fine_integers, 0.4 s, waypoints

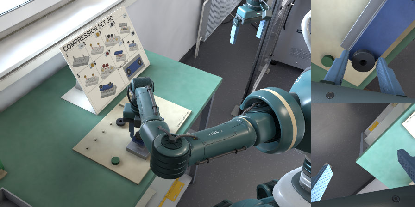R 416 17 326, 0 0 -100, 0 100 0, 110. L 319 477 95, -1 1 -100, -54 -84 0, 46. Base. Camera -366 798 933, 65 -35 -67, -43 -90 5
41622,1660,32615,11,31413,4,11000,31906,47703,9529,-30139,8800,200,4636,0,0,0

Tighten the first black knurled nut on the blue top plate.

41619,1665,32614,10,31414,3,11000,31908,47708,9532,-30326,8141,201,2536,-13,2,-1
